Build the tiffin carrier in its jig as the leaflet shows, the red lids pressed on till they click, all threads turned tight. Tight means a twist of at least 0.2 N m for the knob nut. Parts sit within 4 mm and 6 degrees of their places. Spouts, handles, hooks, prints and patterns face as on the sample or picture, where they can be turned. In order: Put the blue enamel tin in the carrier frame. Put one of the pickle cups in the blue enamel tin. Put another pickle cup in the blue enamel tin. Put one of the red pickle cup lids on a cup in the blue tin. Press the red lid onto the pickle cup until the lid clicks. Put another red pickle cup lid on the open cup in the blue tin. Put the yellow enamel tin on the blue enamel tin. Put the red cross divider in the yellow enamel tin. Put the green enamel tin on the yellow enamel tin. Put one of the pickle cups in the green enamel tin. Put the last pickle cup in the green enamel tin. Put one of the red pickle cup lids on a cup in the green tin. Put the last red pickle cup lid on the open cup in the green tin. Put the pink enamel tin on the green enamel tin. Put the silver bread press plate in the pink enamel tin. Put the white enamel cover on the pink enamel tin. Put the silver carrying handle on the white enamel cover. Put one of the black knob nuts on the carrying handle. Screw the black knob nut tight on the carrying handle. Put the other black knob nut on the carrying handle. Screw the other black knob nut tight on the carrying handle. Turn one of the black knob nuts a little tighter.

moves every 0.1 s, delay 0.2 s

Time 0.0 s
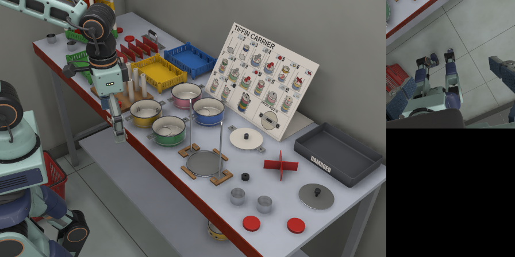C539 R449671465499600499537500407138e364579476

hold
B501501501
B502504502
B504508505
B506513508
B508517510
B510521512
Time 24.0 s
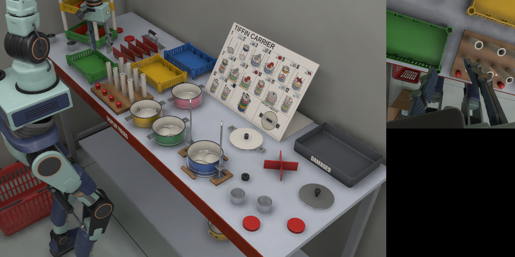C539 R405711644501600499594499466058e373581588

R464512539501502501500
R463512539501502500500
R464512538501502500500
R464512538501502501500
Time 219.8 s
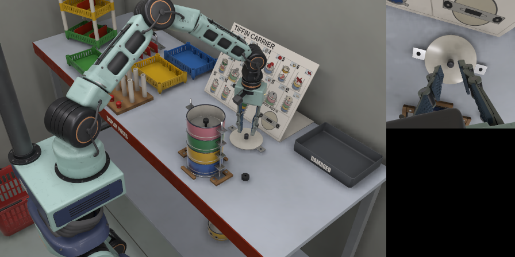C539 R547739544500600500593500463034e474622526

R500510501
hold
hold
hold
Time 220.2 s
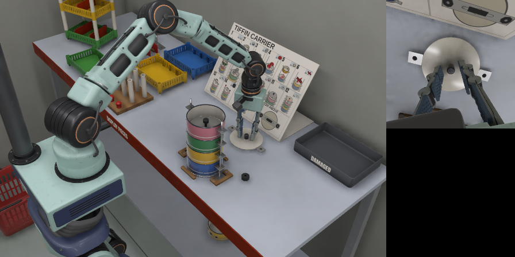C539 R548745544500600500593500464034e476626527

hold
R500500500500500500466
hold
hold
hold
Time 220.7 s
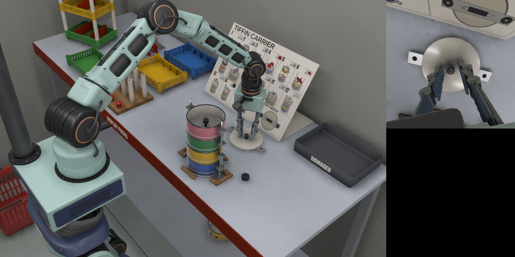C539 R548745544500600500593500464027e476626527

hold
hold
hold
hold
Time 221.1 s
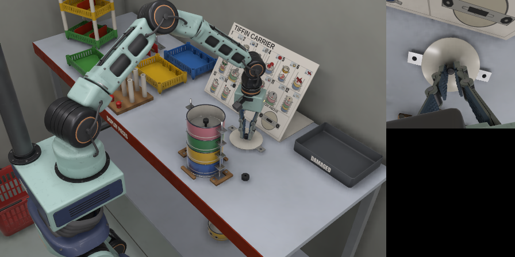C539 R548745544500600500593500464015e476626527

R500491499
R499481499
R496467497
R493458494e484475492
R491452492e481473490
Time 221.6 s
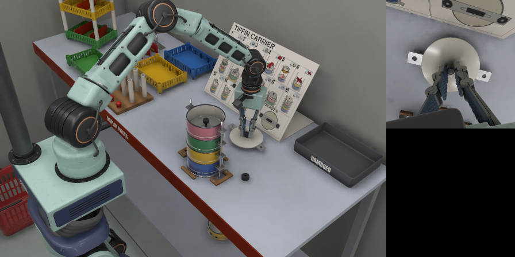C539 R547740544500600500593500463015e473621525

R491450492e481473488
R491450491e482474487
R490450491e482475486
R490451491500499501500e483477485
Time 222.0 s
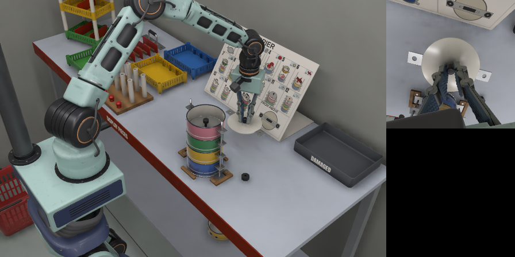C539 R544722541501600500593499464015e467612521

R489452491
R486454489
R482456484
R475464478
